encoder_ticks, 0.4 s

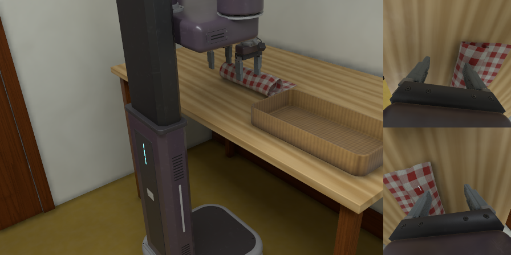R joints -44 34 68 66 0 12 -46, 293 39 91, 0 -1 -100, -100 0 0, 80. L joints 6 42 50 103 0 -15 -96, 289 213 93, 0 0 -100, 100 0 0, 80. Torso joints 905. Base. Camera -684 -1067 665, 47 74 -48, 83 -56 -6
1543,2434,2827,2795,2047,2188,1527,80,2115,2521,2619,3216,2048,1882,958,80,905,0,0,2048

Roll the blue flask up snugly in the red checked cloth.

1599,2533,2770,2710,2047,2230,1472,80,2100,2589,2570,3120,2047,1959,973,80,905,0,0,2048
